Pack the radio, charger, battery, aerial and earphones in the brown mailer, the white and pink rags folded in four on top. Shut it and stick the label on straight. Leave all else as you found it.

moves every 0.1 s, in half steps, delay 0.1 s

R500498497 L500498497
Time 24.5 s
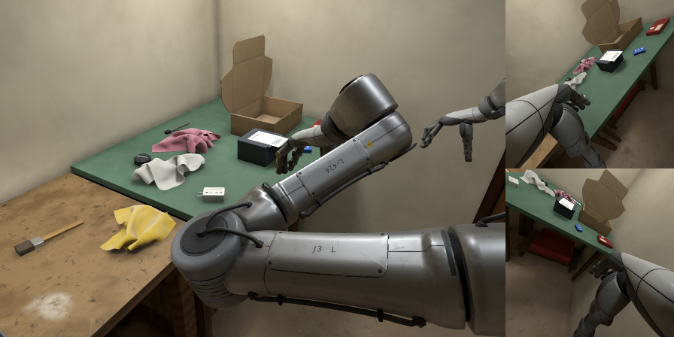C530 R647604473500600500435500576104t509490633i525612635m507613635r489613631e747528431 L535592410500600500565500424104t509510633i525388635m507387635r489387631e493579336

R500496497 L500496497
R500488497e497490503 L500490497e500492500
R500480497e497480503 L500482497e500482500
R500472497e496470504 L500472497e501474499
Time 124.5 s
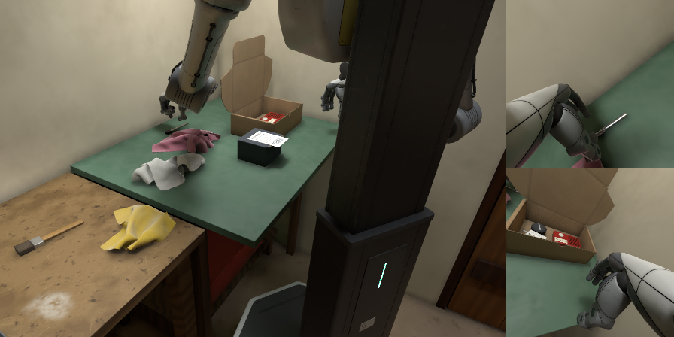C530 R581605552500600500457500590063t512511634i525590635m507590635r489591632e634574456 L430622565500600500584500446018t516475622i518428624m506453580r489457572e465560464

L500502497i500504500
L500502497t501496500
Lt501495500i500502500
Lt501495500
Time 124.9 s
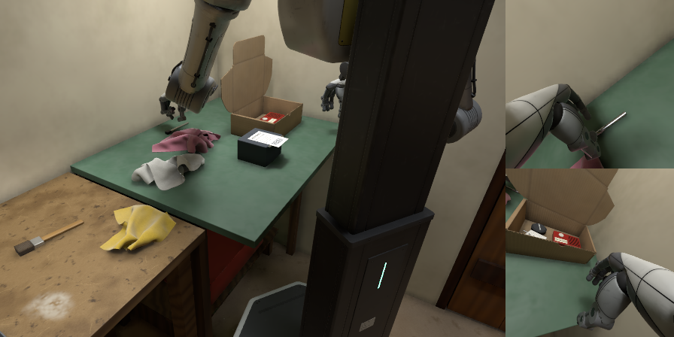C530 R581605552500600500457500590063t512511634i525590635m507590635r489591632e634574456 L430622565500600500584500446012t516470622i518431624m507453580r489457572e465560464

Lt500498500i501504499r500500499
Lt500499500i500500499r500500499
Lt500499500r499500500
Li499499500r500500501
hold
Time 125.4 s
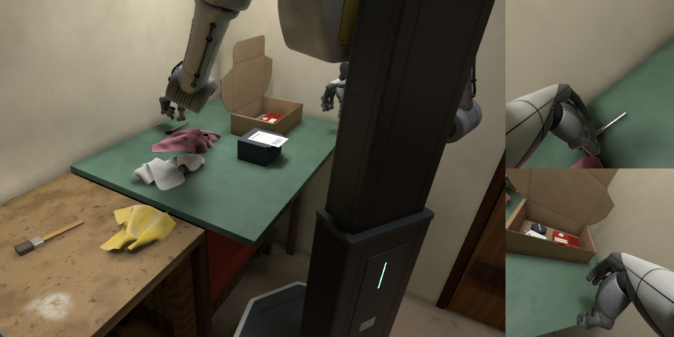C530 R581605552500600500457500590063t512511634i525590635m507590635r489591632e634574456 L430622565500600500584500446008t517467622i518431624m507453580r489457572e465560464

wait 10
L501502499
L500506497500498500500
L500510497
L500512497500498500500
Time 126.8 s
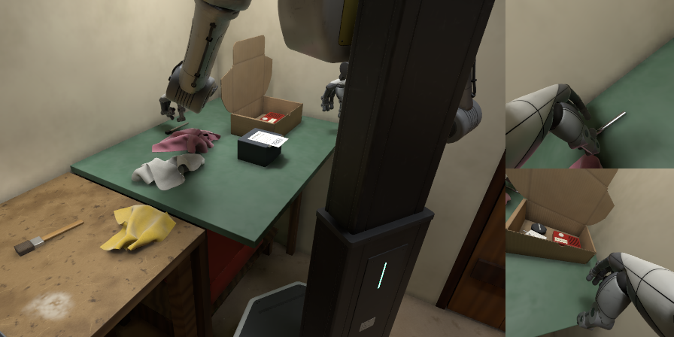C530 R581605552500600500457500590063t512511634i525590635m507590635r489591632e634574456 L430623565500600500584500446008t517467622i518431624m507453580r489457572e465560465

L503516497
L503518497500498500500
L500516497
L500514497501498501500
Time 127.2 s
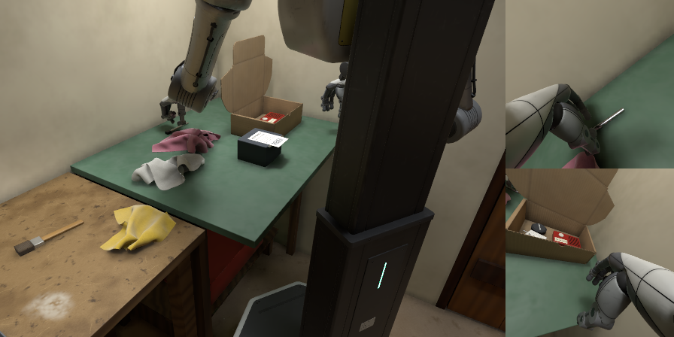C530 R581605552500600500457500590063t512511634i525590635m507590635r489591632e634574456 L430628565500600500585499448008t517467622i518431624m507453580r489457572e467560466

L500510497
L500508497500498500500
hold
hold
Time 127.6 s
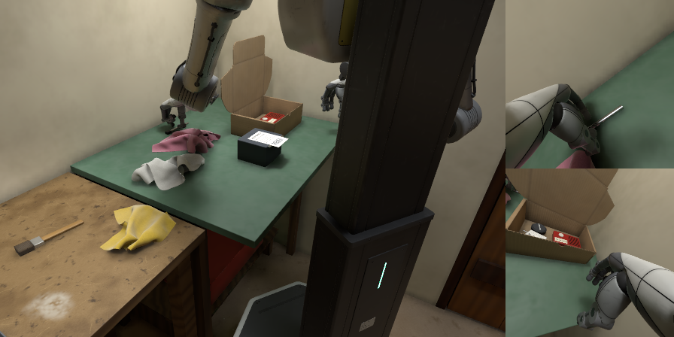C530 R581605552500600500457500590063t512511634i525590635m507590635r489591632e634574456 L430630565500600500586500449008t517467622i518431624m507453580r489457572e467560466

hold
hold
L500500497
hold
L501500499
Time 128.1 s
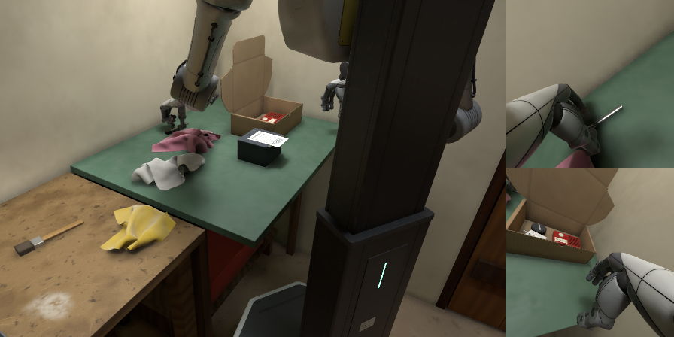C530 R581605552500600500457500590063t512511634i525590635m507590635r489591632e634574456 L430630565500600500586500449008t517467622i518431624m507453580r489457572e467560466

L501502499
hold
L501500499
L500500497
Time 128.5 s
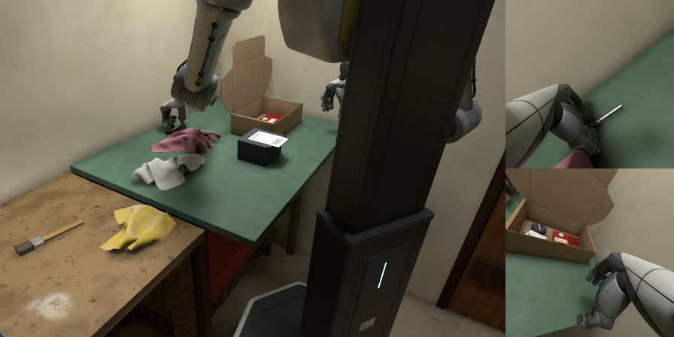C530 R581605552500600500457500590063t512511634i525590635m507590635r489591632e634574456 L430631565500600500586500449008t517467622i518431624m507453580r489457572e468560467

L500502497
L500502497
hold
hold
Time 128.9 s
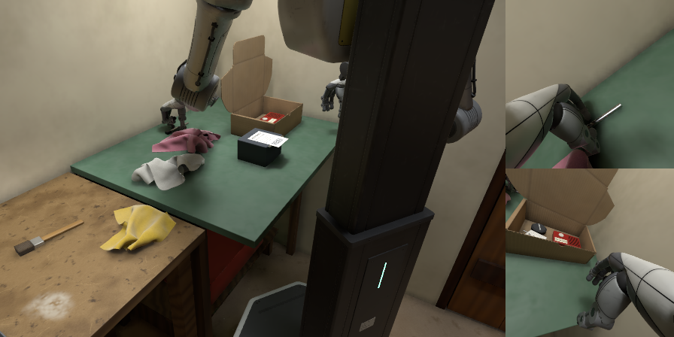C530 R581605552500600500457500590063t512511634i525590635m507590635r489591632e634574456 L430632565500600500586500449008t517467622i518431624m507453580r489457572e468560467

Lt500499500i500502500
Lt501495500i501505500
hold
Lt501495500i501505500
Lt501495500i500505500
Lt501495500i500505500
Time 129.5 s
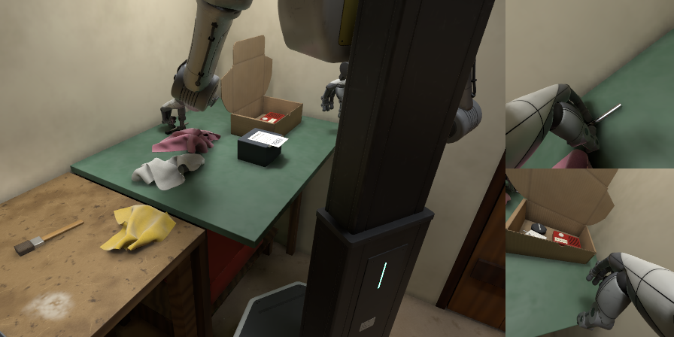C530 R581605552500600500457500590063t512511634i525590635m507590635r489591632e634574456 L430632565500600500586500449000t518461622i519436624m507453580r489457572e468560467

Lt501495500i500505500
Lt500499500i500502499
L499500499t500497498i501504497m500500499r500500498
L499502499t500496498i501505497m500500496r500500497
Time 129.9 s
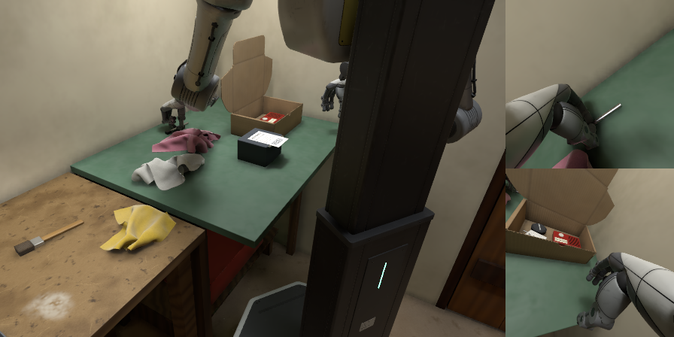C530 R581605552500600500457500590063t512511634i525590635m507590635r489591632e634574456 L430632565500600500586500449000t518459622i519439624m507453580r489457571e468559467

L501500499t500495498i501505498r500500497
Lt500495499m500500497r500500497
Lm500500497r500500497
L500500497t500495498m500500497r500500497
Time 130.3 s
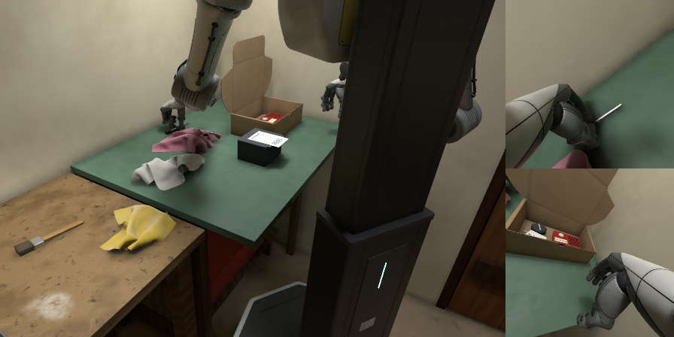C530 R581605552500600500457500590063t512511634i525590635m507590635r489591632e634574456 L430632565500600500586500449000t518459622i519440624m507453575r489457567e468559467

Lt500495498m500500497r500500497
Lt500495498m500500497r500499497
hold
Lm500499497r500499498
